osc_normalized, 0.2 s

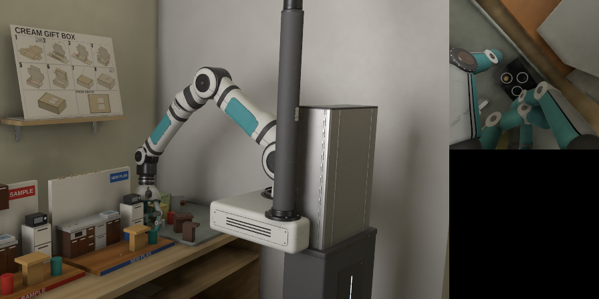R 603 82 17, -17 14 -98, 99 4 -16, 54, tips 0 -59 147, -13 4 121, 10 20 135, -9 21 135, 20 7 93. Base. Camera -687 1110 534, 66 -74 -14, -74 -67 3

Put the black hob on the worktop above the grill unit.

[-0.003, 0.000, -0.024, 0.000, 0.000, 0.000, 0.32, 0.000, 0.000, 0.000, 0.000, 0.000, 0.000, 0.000, 0.000, 0.000, 0.000, 0.000, 0.000, 0.000, 0.000, 0.000, 0.000, 0.000, 0.000]
